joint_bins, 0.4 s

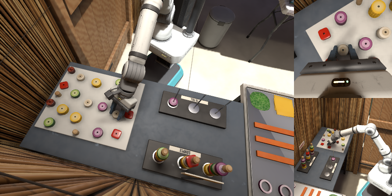R joints -20 33 89 -25 31 -137, 725 197 28, 53 -3 -85, -6 -100 0, 35. Torso joints 348. Camera 857 415 665, -39 -22 -89, -60 80 6

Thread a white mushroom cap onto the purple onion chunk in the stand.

126 118 125 134 139 122 72 128
